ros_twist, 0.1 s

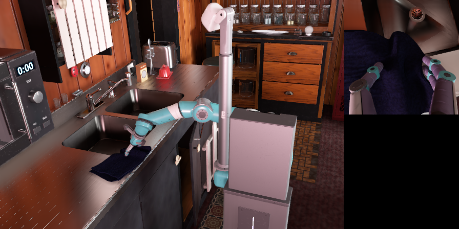R -58 621 932, 17 51 -84, 98 -19 8, 68, tips 0 -40 125, 10 43 126, -10 42 125. Camera -1278 -195 1839, 81 38 -45, 40 -91 -7

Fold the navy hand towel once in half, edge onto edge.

twist: {linear: {x: -0.007, y: -0.001, z: -0.004}, angular: {x: 0.01, y: 0.10, z: 0.02}}
gripper: {position: 0.055}
thumb: {thumb_x: 0.000, thumb_y: 0.025, thumb_z: -0.009}
index: {index_x: 0.000, index_y: -0.026, index_z: -0.004}
middle: {middle_x: 0.000, middle_y: -0.025, middle_z: -0.003}
